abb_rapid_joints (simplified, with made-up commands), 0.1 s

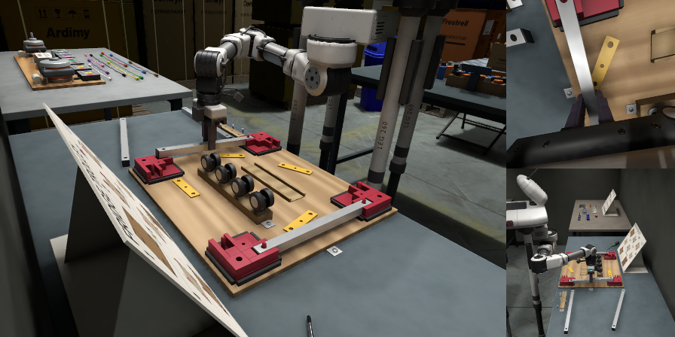R joints 109 97 -87 137 -83 87 44, 494 -212 37, 1 -1 -100, 26 96 -1, 20. Torso joints 560. Base. Camera 1132 445 420, -71 -55 -45, -63 78 5
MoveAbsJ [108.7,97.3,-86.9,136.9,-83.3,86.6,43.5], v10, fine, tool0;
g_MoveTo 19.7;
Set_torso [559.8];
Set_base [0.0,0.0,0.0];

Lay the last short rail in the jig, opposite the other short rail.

MoveAbsJ [108.4,97.2,-87.4,136.4,-83.2,86.7,43.2], v20, fine, tool0;
g_MoveTo 0.3;
Set_base [0.1,0.0,0.0];
